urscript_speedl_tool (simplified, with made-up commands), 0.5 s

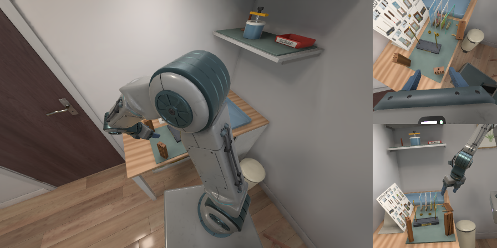R -176 502 399, 30 83 47, 79 6 -60, 72. Camera 810, 0 74 67, 100 0 0

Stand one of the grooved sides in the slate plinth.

speedl(in_tool([-0.003, 0.000, 0.016, -0.04, 0.10, -0.05]), a=5)
rq_move(88)
